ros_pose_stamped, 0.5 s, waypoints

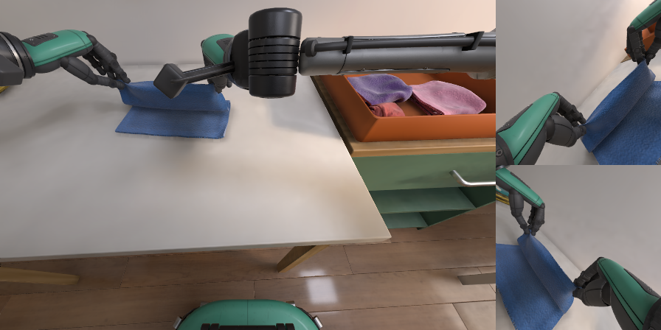R 598 64 886, 44 19 -88, 80 37 48, 0, tips 13 44 124, 22 52 126, 2 51 126, -12 47 122, -27 49 109. L 627 281 884, 43 -23 -87, -78 39 -49, 0, tips 16 -39 124, 22 -53 126, 4 -51 126, -13 -47 122, -28 -49 109. Base. Head 0 32. Camera 246 0 1086, 59 0 -80, 0 -100 0
right_pose: {position: {x: 0.5984, y: 0.0643, z: 0.8861}, orientation: {x: 0.522, y: 0.817, z: 0.205, w: 0.137}}
right_gripper: {position: 0.0000}
right_thumb: {thumb_x: 0.0127, thumb_y: 0.0443, thumb_z: 0.1244}
right_index: {index_x: 0.0221, index_y: 0.0524, index_z: 0.1263}
right_middle: {middle_x: 0.0015, middle_y: 0.0508, middle_z: 0.1259}
right_ring: {ring_x: -0.0123, ring_y: 0.0470, ring_z: 0.1218}
right_little: {little_x: -0.0271, little_y: 0.0488, little_z: 0.1095}
left_pose: {position: {x: 0.6270, y: 0.2815, z: 0.8842}, orientation: {x: -0.509, y: 0.822, z: -0.220, w: 0.128}}
left_gripper: {position: 0.0000}
left_thumb: {thumb_x: 0.0157, thumb_y: -0.0386, thumb_z: 0.1243}
left_index: {index_x: 0.0220, index_y: -0.0534, index_z: 0.1264}
left_middle: {middle_x: 0.0037, middle_y: -0.0512, middle_z: 0.1258}
left_ring: {ring_x: -0.0129, ring_y: -0.0471, ring_z: 0.1216}
left_little: {little_x: -0.0279, little_y: -0.0487, little_z: 0.1089}
base: {forward: 0.0000, left: 0.0000, turn_left: 0.000}
head: {pan: -0.001, tilt: 0.559}

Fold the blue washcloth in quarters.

right_pose: {position: {x: 0.6211, y: 0.0626, z: 0.9139}, orientation: {x: 0.536, y: 0.817, z: 0.176, w: 0.121}}
right_gripper: {position: 0.0003}
right_thumb: {thumb_x: 0.0194, thumb_y: 0.0795, thumb_z: 0.1048}
right_index: {index_x: 0.0187, index_y: 0.0297, index_z: 0.1155}
right_middle: {middle_x: 0.0046, middle_y: 0.0403, middle_z: 0.1203}
left_pose: {position: {x: 0.6465, y: 0.2797, z: 0.9094}, orientation: {x: -0.525, y: 0.823, z: -0.187, w: 0.111}}
left_thumb: {thumb_x: 0.0199, thumb_y: -0.0733, thumb_z: 0.1057}
left_index: {index_x: 0.0190, index_y: -0.0322, index_z: 0.1165}
left_middle: {middle_x: 0.0050, middle_y: -0.0408, middle_z: 0.1201}
left_ring: {ring_x: -0.0129, ring_y: -0.0478, ring_z: 0.1216}
left_little: {little_x: -0.0278, little_y: -0.0487, little_z: 0.1089}
